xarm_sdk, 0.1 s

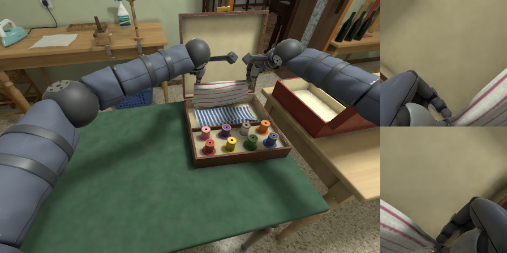R 773 -215 956, 24 3 -97, 96 15 24, 0, tips 15 40 123, 17 53 124, 7 45 63, -11 43 56, -22 42 51. L 737 -6 968, 24 1 -97, -97 -4 -24, 0, tips 15 -39 123, 17 -52 124, 7 -45 63, -10 -43 56, -22 -42 51. Base. Head 2 45. Camera 131 3 1321, 71 2 -71, 3 -100 0
right.set_servo_cartesian([773.4, -214.7, 956.2, 166.2, 0.0, 98.6])
right.set_gripper_position(0)
right.move_thumb(14.6, 40.2, 122.9)
right.move_index(16.6, 53.2, 124.0)
right.move_middle(6.7, 45.3, 62.7)
right.move_ring(-10.5, 42.6, 56.1)
right.move_little(-22.1, 42.2, 51.3)
left.set_servo_cartesian([737.0, -6.5, 967.7, -166.2, 0.1, -87.4])
left.set_gripper_position(0)
left.move_thumb(15.3, -39.1, 123.3)
left.move_index(16.8, -51.8, 123.9)
left.move_middle(6.7, -45.0, 62.7)
left.move_ring(-9.7, -42.6, 56.1)
left.move_little(-21.7, -42.1, 50.9)
base.move(0.0, 0.0, 0.0)
head.move(2.0, 45.1)

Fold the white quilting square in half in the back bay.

right.set_servo_cartesian([773.9, -213.8, 954.8, 166.2, 0.1, 98.6])
right.move_thumb(16.4, 48.8, 120.0)
right.move_index(18.1, 45.0, 121.2)
right.move_middle(6.6, 45.2, 62.6)
right.move_ring(-10.7, 42.9, 56.0)
right.move_little(-21.6, 42.1, 51.2)
left.set_servo_cartesian([737.4, -7.2, 967.2, -166.1, 0.1, -87.5])
left.move_thumb(15.6, -48.9, 120.4)
left.move_index(18.6, -44.3, 121.3)
left.move_middle(6.6, -44.9, 63.3)
left.move_ring(-9.8, -42.7, 55.9)
left.move_little(-21.4, -42.2, 50.8)
